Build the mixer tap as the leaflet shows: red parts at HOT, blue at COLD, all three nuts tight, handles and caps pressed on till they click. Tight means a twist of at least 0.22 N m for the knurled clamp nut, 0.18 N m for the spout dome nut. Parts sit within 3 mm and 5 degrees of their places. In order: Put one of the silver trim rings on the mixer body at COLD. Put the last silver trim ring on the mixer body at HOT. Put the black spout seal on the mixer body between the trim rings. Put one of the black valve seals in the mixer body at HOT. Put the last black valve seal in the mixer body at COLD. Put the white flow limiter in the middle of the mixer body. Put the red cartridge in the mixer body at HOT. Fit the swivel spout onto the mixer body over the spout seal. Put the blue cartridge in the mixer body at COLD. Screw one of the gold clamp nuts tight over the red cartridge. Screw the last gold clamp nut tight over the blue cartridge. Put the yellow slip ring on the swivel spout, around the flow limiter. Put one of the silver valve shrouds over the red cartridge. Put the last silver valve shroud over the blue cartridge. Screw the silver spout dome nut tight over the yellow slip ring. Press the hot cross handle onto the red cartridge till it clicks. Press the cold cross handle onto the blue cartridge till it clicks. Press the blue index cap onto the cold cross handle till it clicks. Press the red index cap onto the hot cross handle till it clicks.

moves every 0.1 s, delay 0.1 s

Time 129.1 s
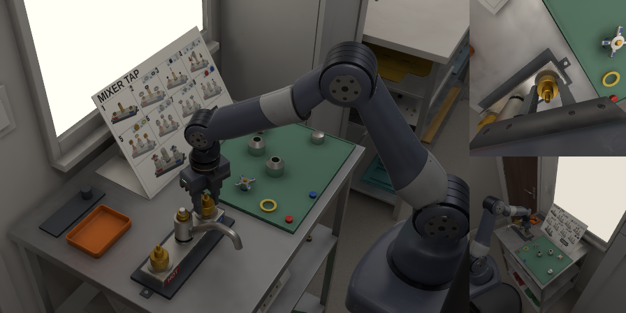C540 R484749494499600500585501553039e552645474

R501500500500555499500
R501500500500554499500
R501500500500554499500
R501500500500555499500
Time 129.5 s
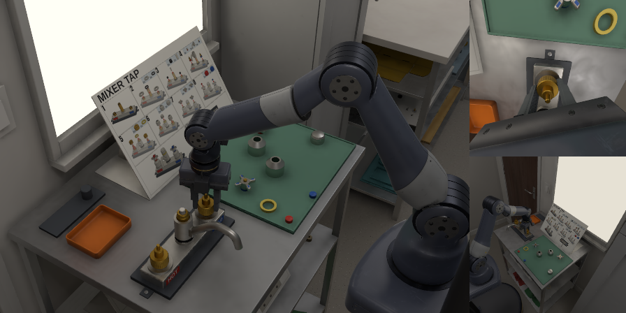C540 R484749494499600500596501473039e552645474

R501500500500555500500
R501500500500555500500
R501500500500556499500
R501500500500552500500
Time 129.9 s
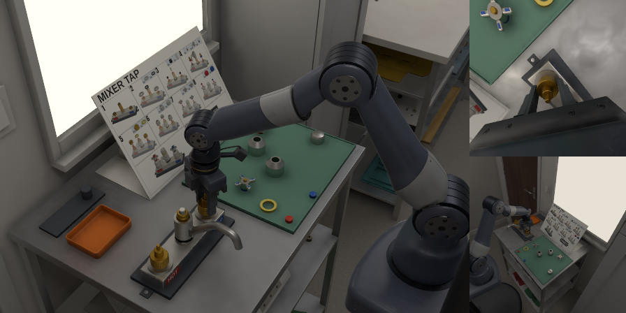C540 R484750494499600500546501411039e552645474

R501499500500532500500
R501499500500511500500
hold
hold
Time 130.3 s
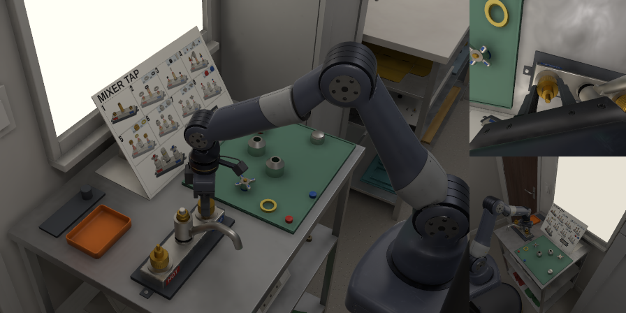C540 R484750494499600500498500400039e552645474

R501499500500500500510
R501499500500497500507
R501499500500477500500
R501500500500456500500
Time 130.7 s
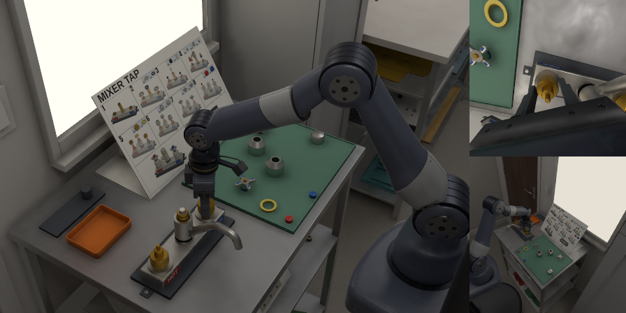C540 R484749494499600500500500400047e552645474

R501500500500447500500
R501499500500445500500
R502499500500445500500
R502499501499445500500
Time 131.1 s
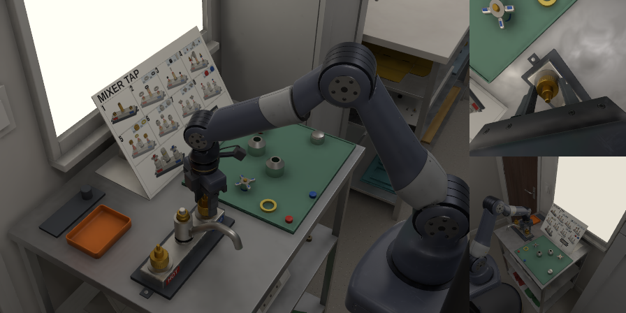C540 R484750494500600501567501425046e552645474

R501499501499445500500
R501499500500446500500
R501499500500445500500
R501499500500445500500
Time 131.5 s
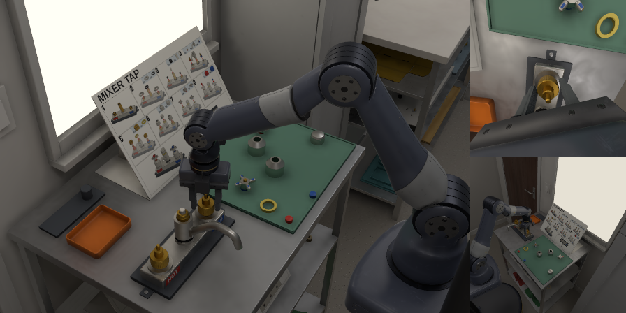C540 R484750494500600500600500499046e552645474

R501500500500445500500
R501500500500445500500
R501499500499445500500
R501499500499445500500
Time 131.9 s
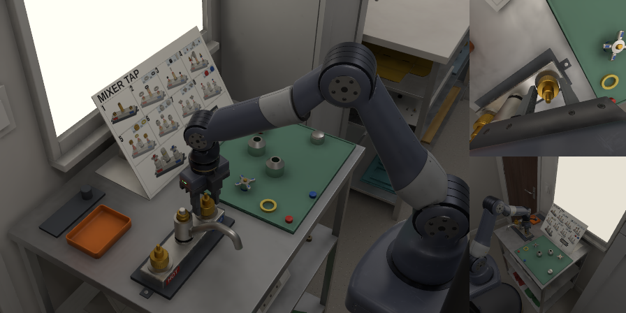C540 R484750494500600501568500573046e552645474

R502499501500445500500
R502499501500445500500
R501499500500445500500
R501499500500445500500
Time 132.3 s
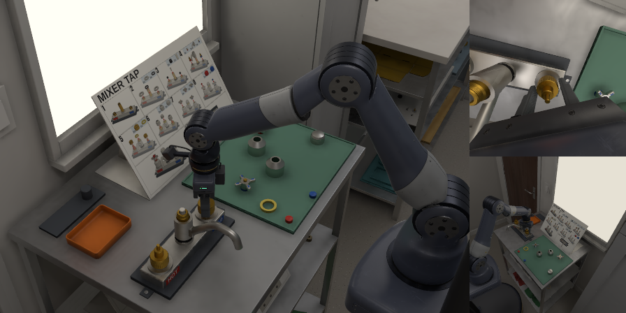C540 R484750494500600500492500600046e552645474

R501499500500445500500
R501499500500445500500
R501500500500446500500
R501500500500444500500
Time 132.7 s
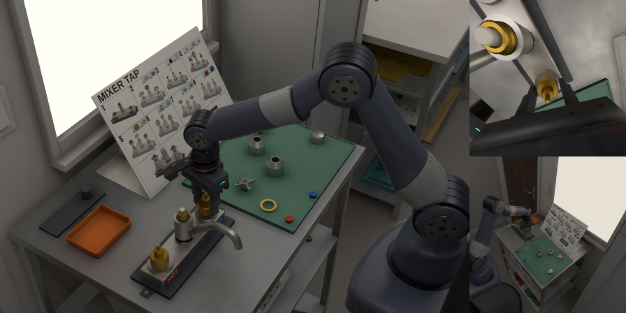C540 R484749494500600500422500562046e552645474

R501499500499444500500
R501499500499449500477
R501499501500468501500
hold
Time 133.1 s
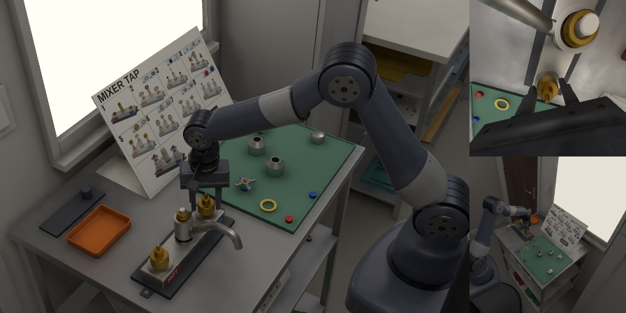C540 R484750494500600500402500479046e552645474

R502499500500499500500
hold
hold
R501499500500504500500
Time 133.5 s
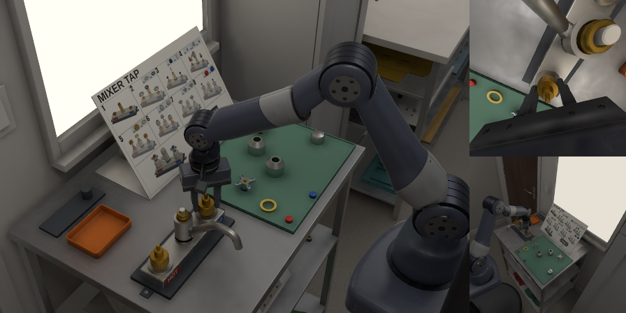C540 R484750494499600500403499476039e552645474

R501499500500523500500
R501499500500543500500
R501499500500553500500
R501499500500554500500
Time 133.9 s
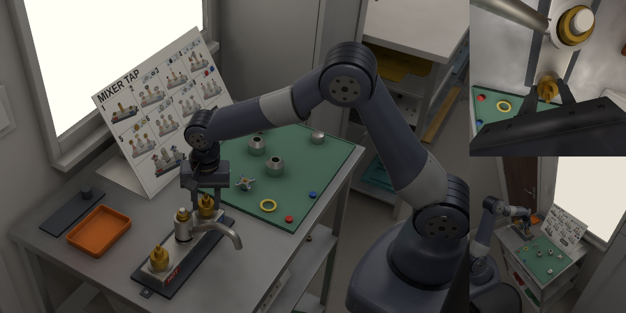C540 R484750494499600500400499510039e552645474

R501499500500555500500
R501499500500555500500
R501499500500556500500
R501499500500555500500
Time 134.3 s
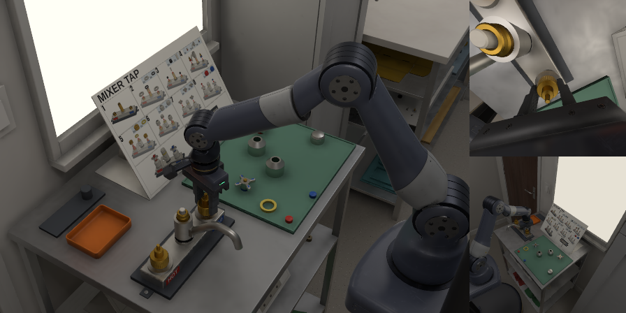C540 R484750494499600500440500580039e552645474

R501499500500555500500
R501499500500554500500
R501499500500556500500
R501499500500555500500
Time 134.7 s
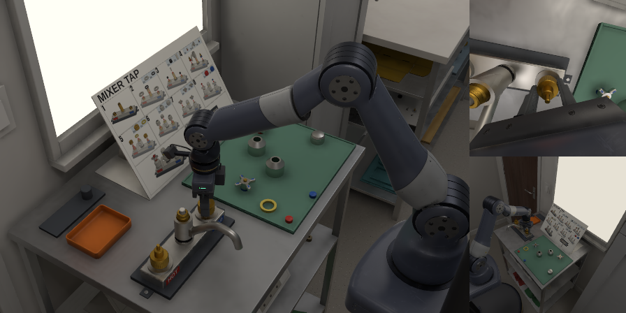C540 R484750494499600500518500598039e552645474

R501499500501555500500
R501499500501555500500
R501499500500556500500
R501499500500555500500
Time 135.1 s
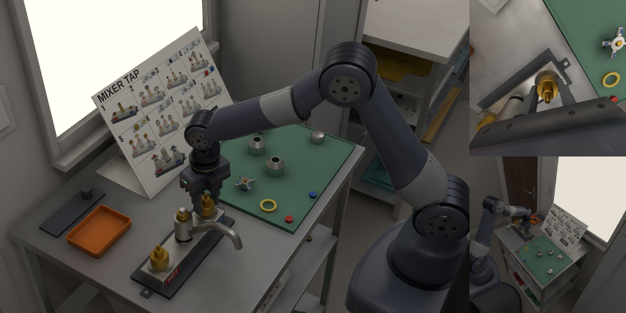C540 R484750494499600500590501545039e552645474

R501499500500555500500
R501499500500554500500
R501499500500554500500
R501499500500555500500
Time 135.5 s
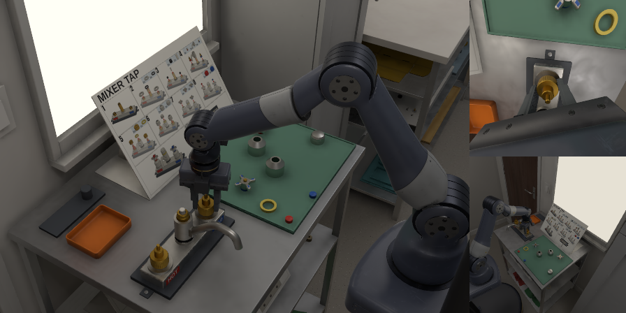C540 R484750494499600500597501474039e552645474

R501499500500555500500
R501499500500555500500
R501499500500555500500
R501499500500552500500
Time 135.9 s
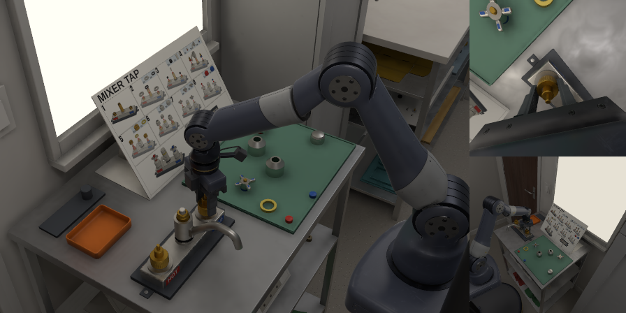C540 R484750494499600500546501411039e552645474

R501499500500532500500
R501499500500511500500
hold
hold
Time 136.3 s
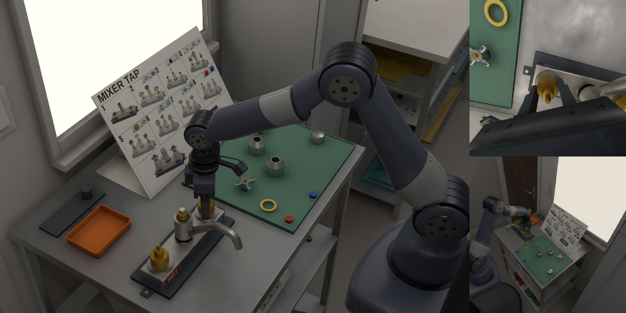C540 R484750494499600500499500400039e552645474

R501499500500500500510
R501499500500497500507
R501499500500477500500
R501500500500456500500
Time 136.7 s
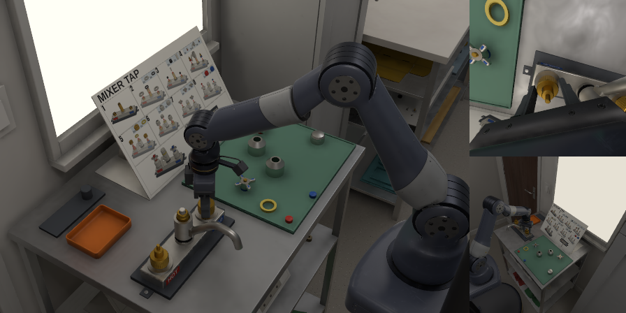C540 R484750494499600500505500400046e552645474

R501500500500447500500
R501499500500445500500
R502499500500445500500
R502499501500445500500
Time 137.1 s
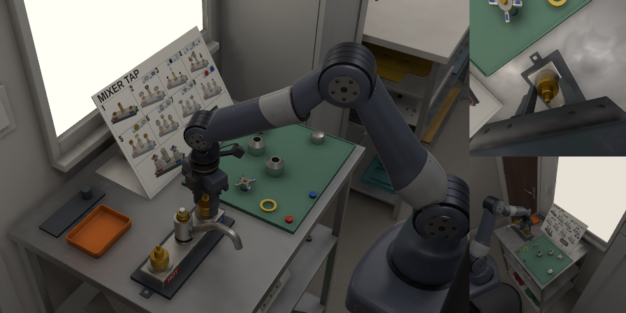C540 R484750494499600500581501441046e552645474

R501499501499445500500
R501499500499445500500
R501500500500446500500
R501499500500445500500
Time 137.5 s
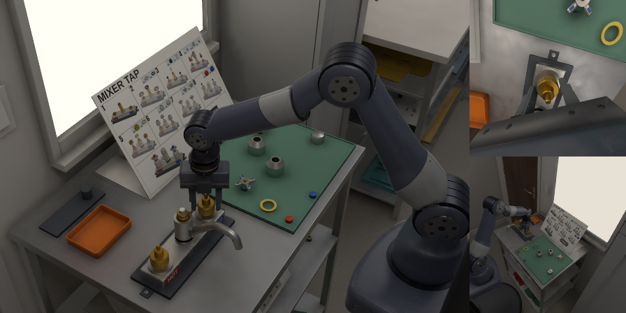C540 R484750494500600500600500510046e552645475

R501499500500445500500
R501499500500446500500
R501499500500445500500
R501499500500445500500
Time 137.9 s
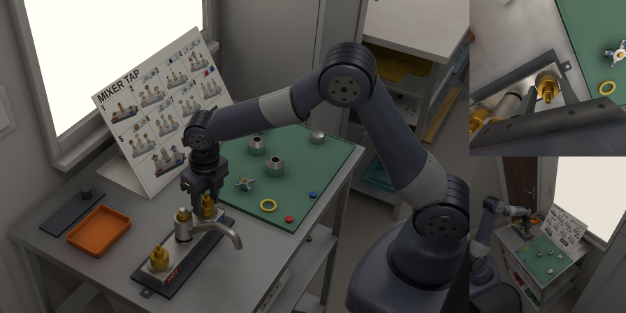C540 R484750494500600500560500580046e552645474

R502500500500445500500
R502500500500445500500
R501499501499445500500
R501499501499445500500
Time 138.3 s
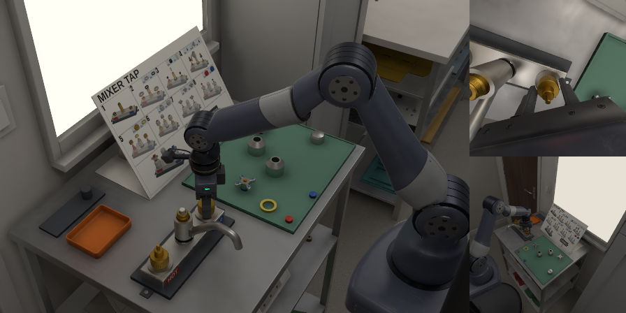C540 R484750494499600500482499598046e552645474

R501499500500446500500
R501499500500445500500
R501499500500445500500
R501499500500445500500
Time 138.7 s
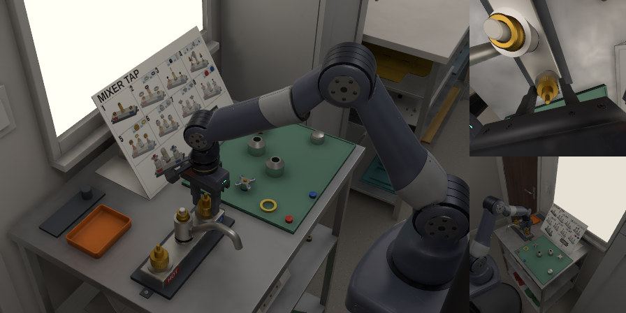C540 R484750494500600500410500544046e552645475

R501499500500445500500
R501499500500449501477
R502500500500468501500
hold
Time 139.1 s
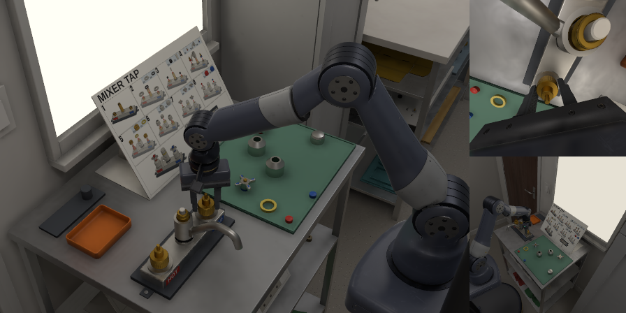C540 R484750494499600500403499477039e552645474

R501499501
R501499501500504500500
R501499501500523500500
R501499501500544500500
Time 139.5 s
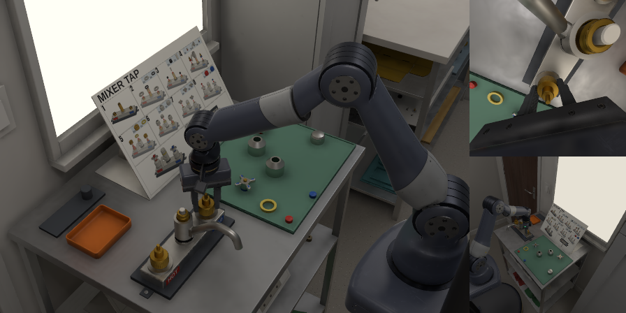C540 R484750494499600500402499483039e552645474

R501499501500553500500
R501499501500555500500
R501499501500556500500
R501499501500556500500
